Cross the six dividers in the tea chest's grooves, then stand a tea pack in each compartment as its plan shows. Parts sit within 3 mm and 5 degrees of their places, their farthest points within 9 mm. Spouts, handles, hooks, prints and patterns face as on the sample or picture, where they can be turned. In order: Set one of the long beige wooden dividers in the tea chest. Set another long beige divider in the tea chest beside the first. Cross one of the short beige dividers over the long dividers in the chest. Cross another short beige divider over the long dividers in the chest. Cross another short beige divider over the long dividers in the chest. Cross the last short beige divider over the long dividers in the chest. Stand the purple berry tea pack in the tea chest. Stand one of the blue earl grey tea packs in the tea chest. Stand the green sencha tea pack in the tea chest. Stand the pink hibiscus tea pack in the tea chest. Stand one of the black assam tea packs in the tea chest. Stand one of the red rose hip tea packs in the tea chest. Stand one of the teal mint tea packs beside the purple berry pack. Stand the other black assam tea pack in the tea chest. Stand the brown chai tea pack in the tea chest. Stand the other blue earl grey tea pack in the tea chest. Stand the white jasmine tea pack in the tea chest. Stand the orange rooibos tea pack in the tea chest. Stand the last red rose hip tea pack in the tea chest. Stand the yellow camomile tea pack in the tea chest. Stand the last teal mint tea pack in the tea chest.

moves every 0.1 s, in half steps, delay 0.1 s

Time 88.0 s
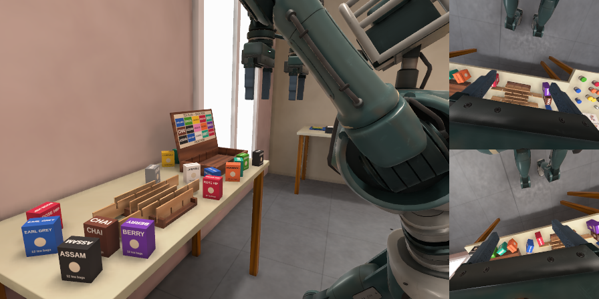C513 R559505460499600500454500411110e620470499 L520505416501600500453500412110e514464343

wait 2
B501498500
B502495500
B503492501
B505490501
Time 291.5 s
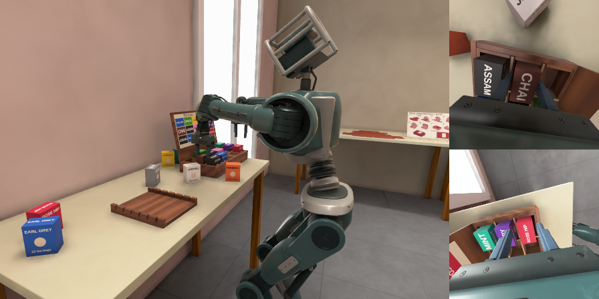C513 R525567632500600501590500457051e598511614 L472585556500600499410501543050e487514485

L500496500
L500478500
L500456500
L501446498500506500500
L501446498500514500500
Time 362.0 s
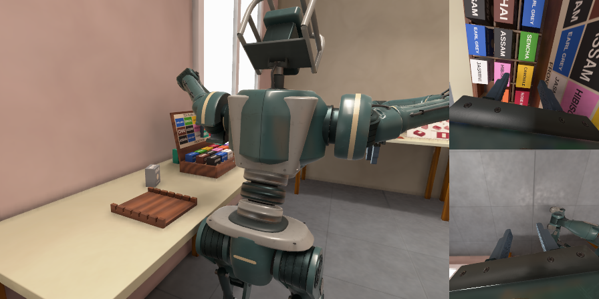C513 R653567499501600500478501402051e667504425 L475562594493599492420500559060e453486528

L488486448505538493500
L489488446507538494500
L488490448507538494500
L487492450507536494500
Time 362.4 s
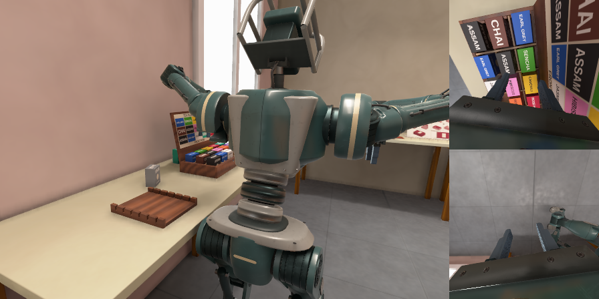C513 R653567499501600500478501402051e667504425 L472559583497600498440500580060e439486517

L488492448507536494500
L488490448508538497500
L490488449510538497500
L490488449510538497500
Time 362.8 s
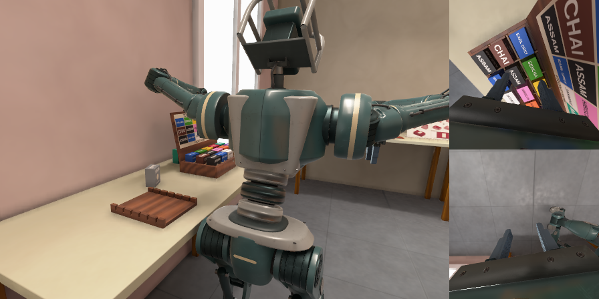C513 R653567499501600500478501402051e667504425 L468557572501600504464497593060e427492505

L489488451508536497500
L487488450510536497500
L485488449511538500500
L486488447511538500500
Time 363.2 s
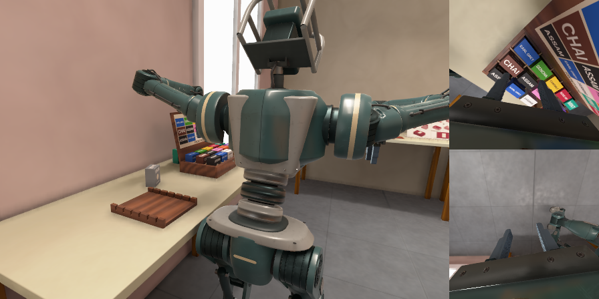C513 R653567499501600500478501402051e667504425 L465555561506599510491491599060e421490491

L485488449509536499500
L485488449511536500500
L485488449513536501500
L483488449512536502500
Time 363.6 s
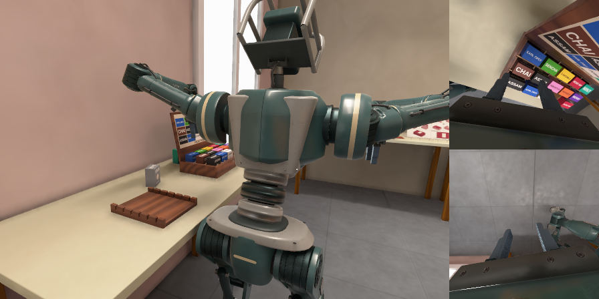C513 R653567499501600500478501402051e667504425 L462552550510598516518483597060e420488475

L481490450512536502500
L477494453512536502500e497520424
L470496456514538503500
L462500464513536505500
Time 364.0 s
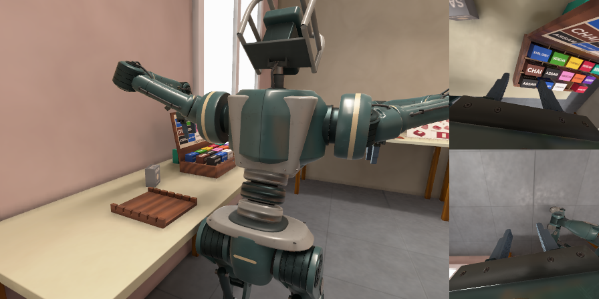C513 R653567499501600500478501402051e667505425 L457550539514597522543474587060e419491457

L454506476513536505500
L449512487513536505500
L448518501515536506500
L448520512514536508500
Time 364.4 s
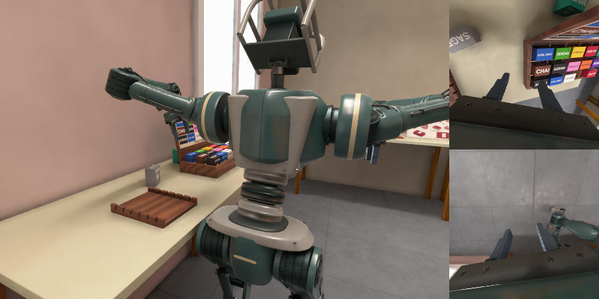C513 R653567499501600500478501402051e667505425 L448552535518595527565468569060e419498447

L452522520514536508500
L454522525516534508500e489538502
L455522528518534509500e489540506
L455522528516534508500
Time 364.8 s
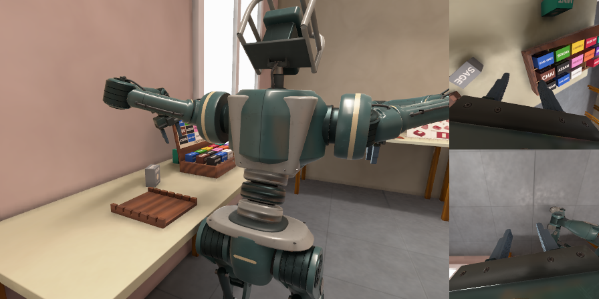C513 R653567499501600500478501402051e667505425 L437557539521592533582465546060e417506448

L455522528516534508500
L455522528517534511500
L456522526519532512500
L455520528517532511500
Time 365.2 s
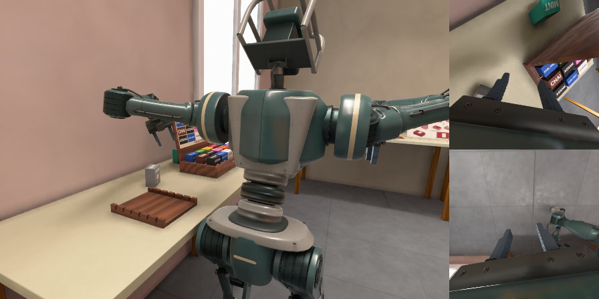C513 R653567499501600500478501402051e667505425 L428562545524589538592467519060e415513450

L456520530517532511500
L459522534519532512500e492536521
L464520538519532512500e492538527
L470518538517528513500
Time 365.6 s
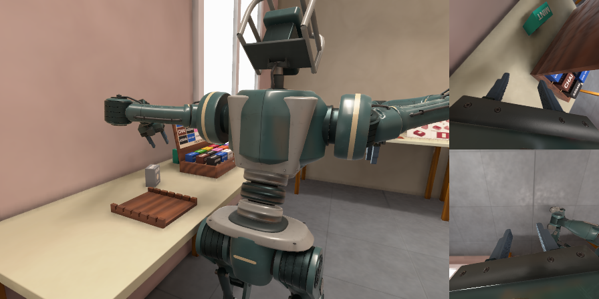C513 R653567499501600500478501402051e667505425 L419566552528586544596473492060e413520455

L482512525512518509500
hold
hold
L500498500
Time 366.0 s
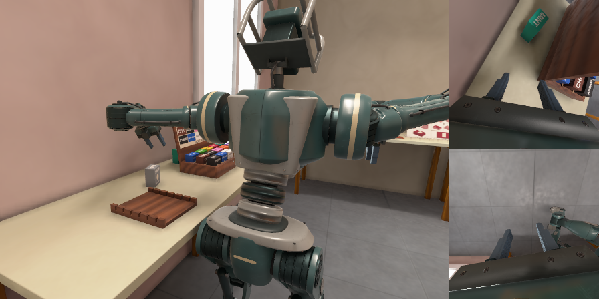C513 R653567499501600500478501402051e667505425 L416568556529584546595478480060e413522458

L499500504502502501500
L493506523509514505500
L492510544515524510500
L496510554518530513500
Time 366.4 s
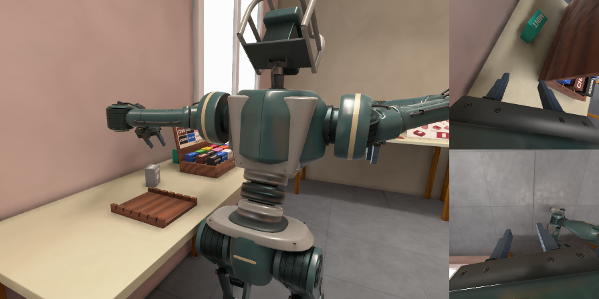C513 R653567499501600500478501402051e667505425 L415569560530583548594481473060e412524462

L504508557520530514500
L513502556520528514500
L519500557518524513500
L525498559510514508500e502510546
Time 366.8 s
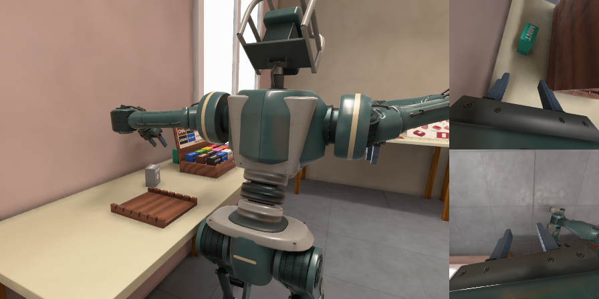C513 R653567499501600500478501402051e667505425 L416570572533579552587496451060e412526471

L528500562503506503500
L528500562
L528500560
L529498563
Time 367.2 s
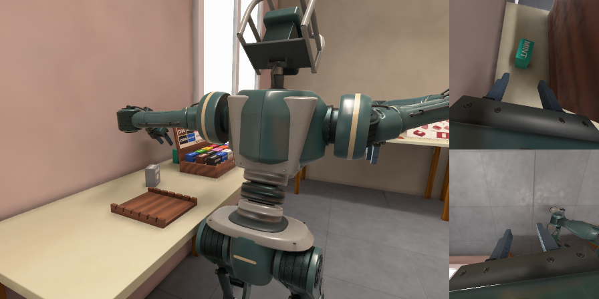C513 R653567499501600500478501402051e667505425 L422571585534578553585499447060e413525484

L529500563
L529504563
L527508558
L521520547
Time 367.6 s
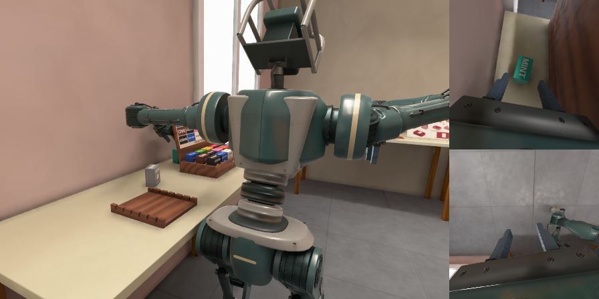C513 R653567499501600500478501402051e667505425 L429571598534578553585499447060e417524497

L514528531
L507522516
L502510505
L499502502
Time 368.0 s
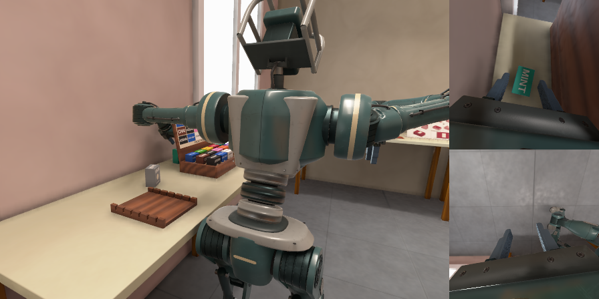C513 R653567499501600500478501402051e667505425 L431576604534578553585499447060e419523502

hold
hold
hold
L499516497503506499500
L501532496505510498500
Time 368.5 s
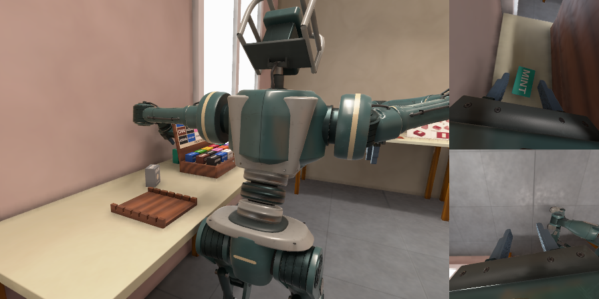C513 R653567499501600500478501402051e667505425 L431576604534578553584499446060e419523502

L501542496
L501542498502502501500
L500532500
L500518500
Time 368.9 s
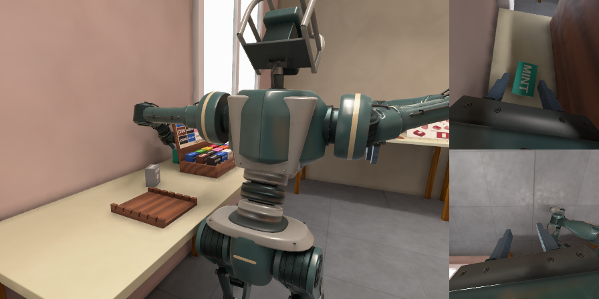C513 R653567499501600500478501402051e667505425 L431585604537576553582500443060e419523503

L500508500
hold
hold
L500500500500500500482
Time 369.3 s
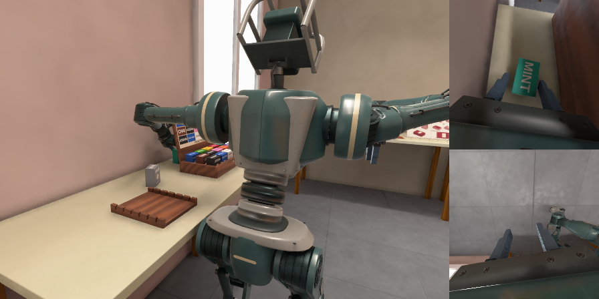C513 R653567499501600500478501402051e667505425 L431586604537576553582500443060e419523503

hold
hold
hold
hold
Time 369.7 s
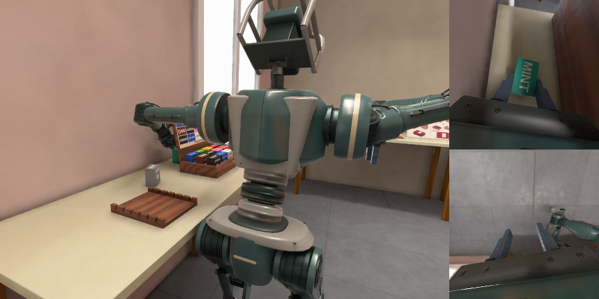C513 R653567499501600500478501402051e667505425 L431586604537576553582500443043e419523503

hold
L497480490
L493462480
L485466460e483506455
L480480445e479510443
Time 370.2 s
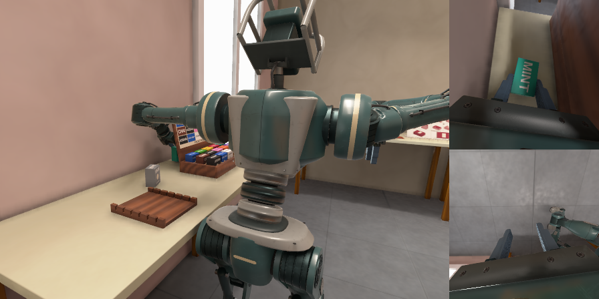C513 R653567499501600500478501402051e667505425 L430581599537576553582500443043e417524497

L477488438e480510435
L478490440
L487494463
hold
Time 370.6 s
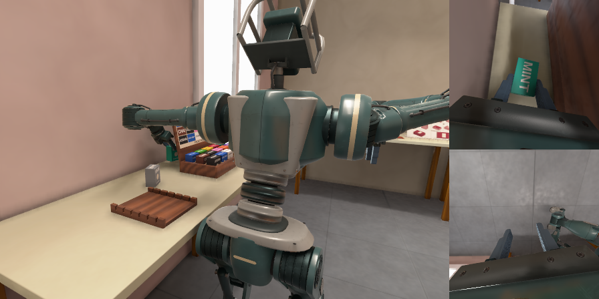C513 R653567499501600500478501402051e667505425 L425578588536576553582500443043e413525485

hold
hold
L491496473
L480492445
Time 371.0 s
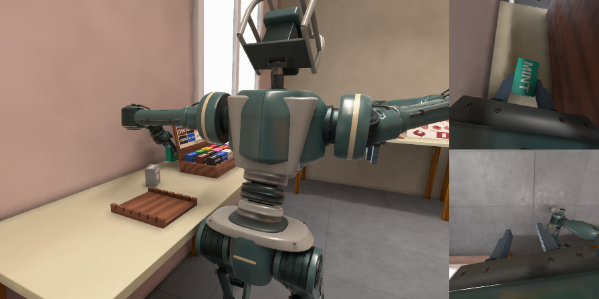C513 R653567499501600500478501402051e667505425 L425578586537576553582500443043e413525484

L474488434
L476488435
L476490433498502499500e499506435
L475490431500504500500e502512439
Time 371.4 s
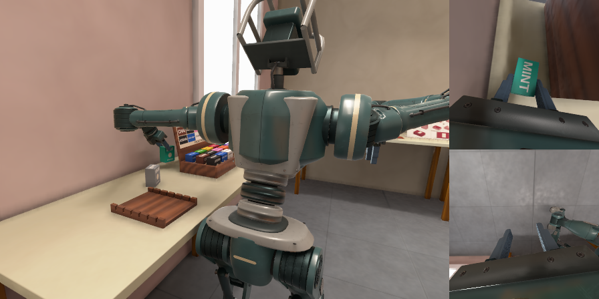C513 R653567499501600500478501402051e667505425 L419576572537576553582500443043e412525470

L477492438499512508500
L480494445498520516500
L483498450496526522500
L485496456496530522500
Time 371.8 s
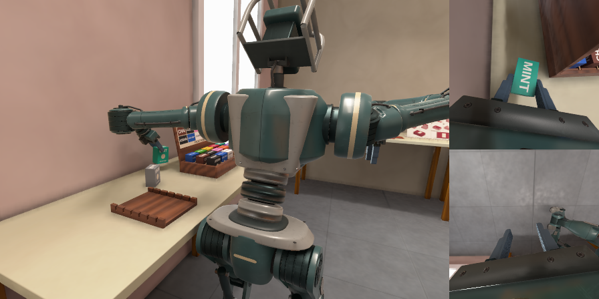C513 R653567499501600500478501402051e667504425 L415574559535581547573508433043e412525461

L484496457496530522500
L484494457496532522500
L489492455494532521500
L489490455495532519500
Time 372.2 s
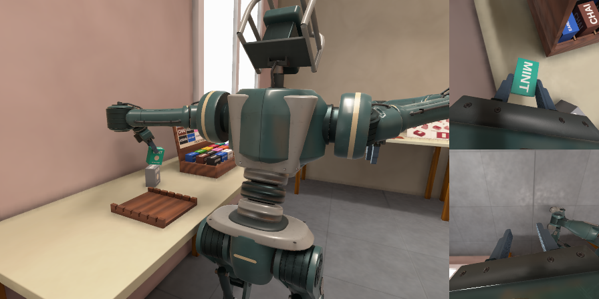C513 R653567499501600500478501402051e667504425 L412573550532588537554515417043e413522458

L491488456495534519500e502492488
L494486459494534517500
L500480461494534517500
L504476463494534517500
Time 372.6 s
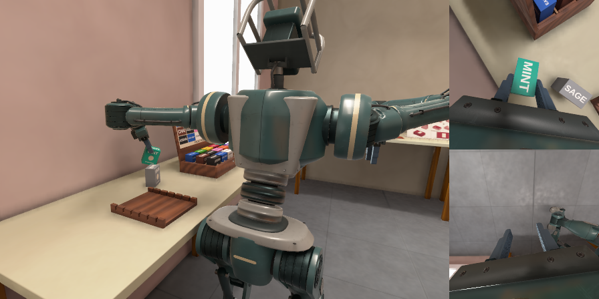C513 R653567499501600500478501402051e667505425 L410569541527593525529517406043e413519455

L508474467492534514500
L513472471493536512500
L519470477491536512500
L521468484491536512500
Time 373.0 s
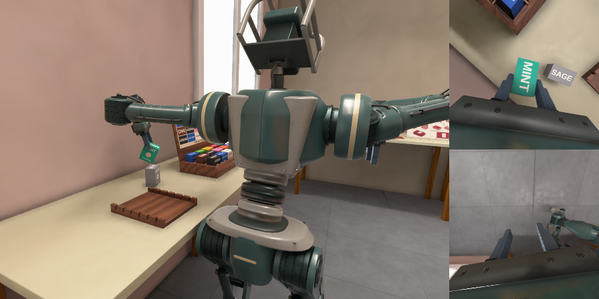C513 R653567499501600500478501402051e667505425 L413563534523596513501513401043e414515454

L525468490491536512500
L526468493490536509500e497492520
L527468496491536507500
L527468496491536507500
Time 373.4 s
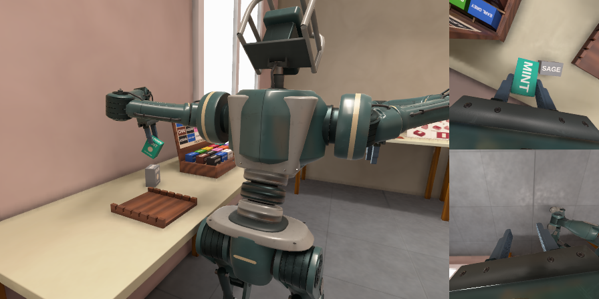C513 R653567499501600500478501402051e667504425 L418556533517598501474506404043e413512458

L527470496489536506500e501470526
L526470495490536505500e506452524
L526470495488536504500e510442525
L527468496488536504500e511444526
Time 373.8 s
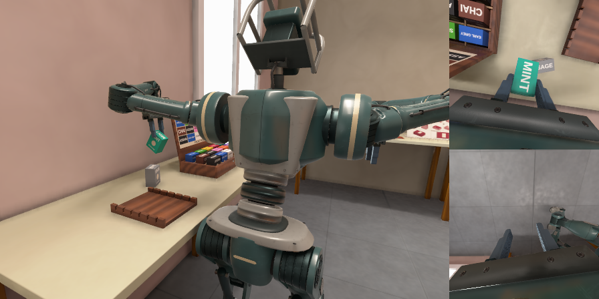C513 R653567499501600500478501402051e667505425 L424549532512599489449497414043e414503464

L527468497489536502500e513446527
L527470496487536499500e516448525
L529472498487536499500e519448529
L530474501487536499500e520450531
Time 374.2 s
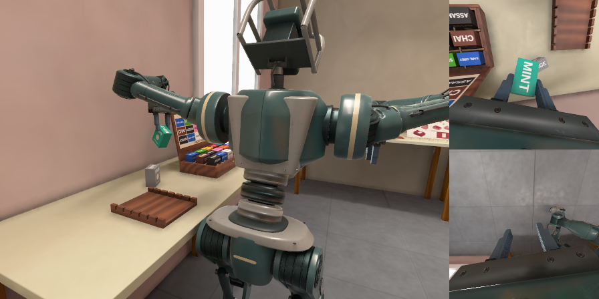C513 R653567499501600500478501402051e667505425 L430543531506597477428489432043e418492469

L533476502486536497500e523452535
L535480505486536497500e525454540
L537488510484534496500e526458544
L536494512485534494500e526464549
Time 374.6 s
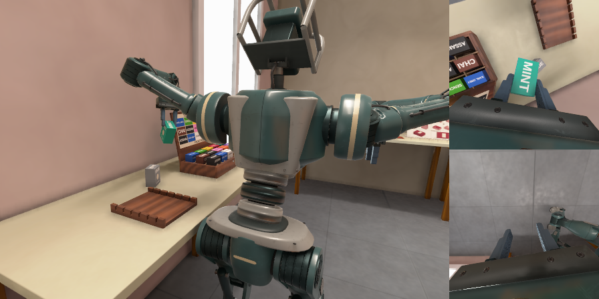C513 R653567499501600500478501402051e667505425 L438538532500594466412484455043e423482478

L535502514485534494500e517484550
L535506516485534494500e516492553
L531512519484534492500e519494557
L529514520482532491500e515506557
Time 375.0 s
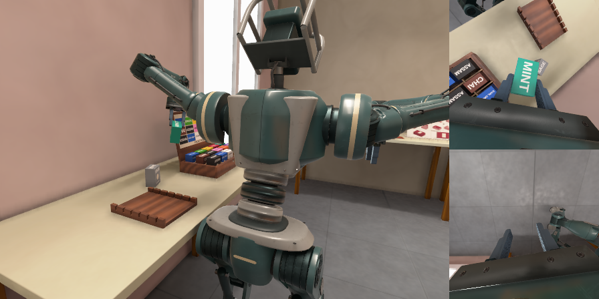C513 R653567499501600500478501402051e667505425 L445539536494589455403484481043e427479489

L527518519483532489500e507520559
L525520518483532489500
L525522518481530488500
L525522518481530488500
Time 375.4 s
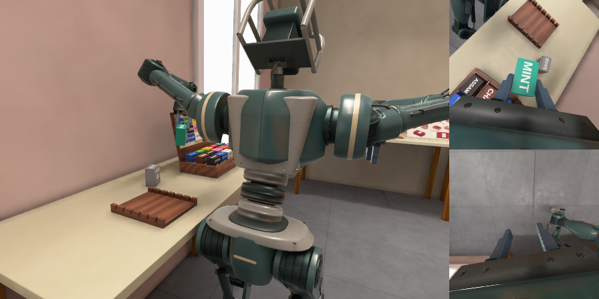C513 R653567499501600500478501402051e667505425 L451543540489583445401491507043e429484502

L523520518482528487500
L520516514485524488500
L513510509490514492500
L505504504496506499500
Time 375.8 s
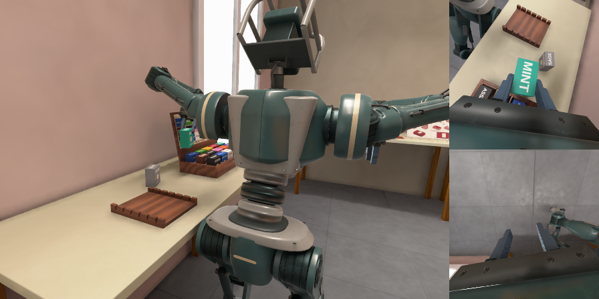C513 R653567499501600500478501402051e667505425 L456547543485577438403501524043e432488511

hold
hold
B501500500
B507500497
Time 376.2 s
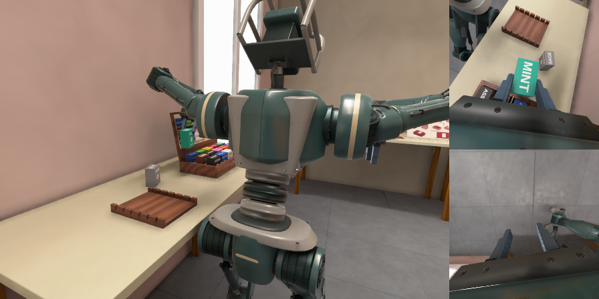C513 R653567499501600500478501402051e667505425 L456547543484577438403500525043e433488511

B519499491
B532498484
B545498479
B554498475
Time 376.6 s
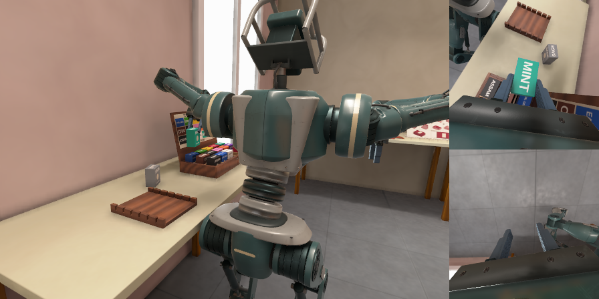C513 R661567505501600500474501403051e673505430 L466547557482577439404500529043e442488526

B560497471
L502500501 B563496470
B563496470
B560497472
